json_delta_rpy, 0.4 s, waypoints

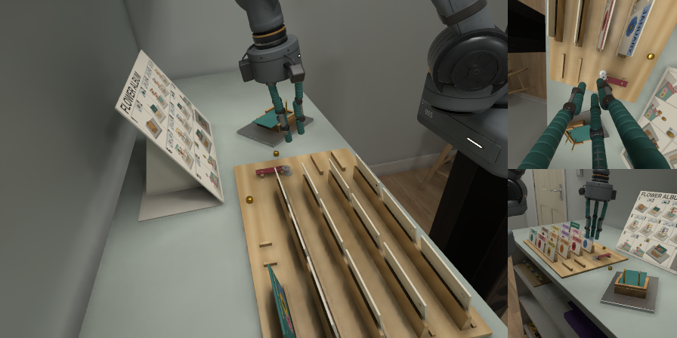R 447 -87 120, -17 0 -99, 58 81 -10, 27. Camera 606 514 461, -9 -81 -58, -98 17 -9

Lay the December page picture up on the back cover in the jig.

{"arm": {"position": {"x": 9.2, "y": 127.6, "z": -9.8}, "rotation": {"roll": 1.2, "pitch": 4.3, "yaw": 4.6}, "grip": 0.24}}
